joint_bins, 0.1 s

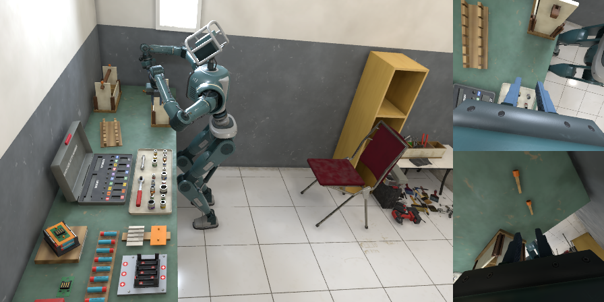R joints 101 76 -97 84 -74 108 46, 384 -465 150, -27 19 -94, -58 -81 0, 28. L joints 88 59 -53 121 115 -106 -19, 341 205 274, 1 -26 -97, -100 -3 0, 30. Torso joints 337. Base. Camera 303 1942 1143, -18 -81 -56, -98 15 11

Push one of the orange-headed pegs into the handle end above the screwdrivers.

118 127 125 124 127 117 120 66 128 128 128 128 128 128 128 71 128 128 128 128
